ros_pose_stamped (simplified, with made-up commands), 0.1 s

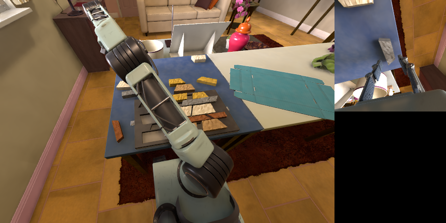R 711 295 862, 34 -1 -94, 3 100 0, 55. Base. Camera -8 122 1252, 58 -10 -81, -18 -98 0
pose: {position: {x: 0.7106, y: 0.2946, z: 0.8617}, orientation: {x: 0.015, y: 0.984, z: -0.004, w: 0.175}}
gripper: {position: 0.0555}
base: {forward: 0.0000, left: 0.0000, turn_left: 0.000}

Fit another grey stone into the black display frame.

pose: {position: {x: 0.7151, y: 0.2946, z: 0.8481}, orientation: {x: 0.016, y: 0.984, z: -0.004, w: 0.175}}
gripper: {position: 0.0455}
